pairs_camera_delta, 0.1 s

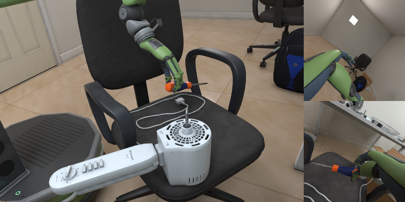R 50 -59 804, 20 86 48, 56 30 -77, 25, tips 14 47 145, 26 86 145, 7 88 147. L -295 -662 1097, 98 21 0, -13 62 -77, 118, tips 15 27 141, 23 -110 144, 6 -110 144. Camera 987, -10 -85 -52

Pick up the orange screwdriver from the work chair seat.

R: position x=+5 y=+54 z=+50 rotation rx=+9.5 ry=+10.2 rz=-3.7 grip=-15 thumb thumb_x=+7 thumb_y=+39 thumb_z=-14 index index_x=-2 index_y=-20 index_z=-2 middle middle_x=+0 middle_y=-20 middle_z=-4 | L: position x=+0 y=+0 z=+0
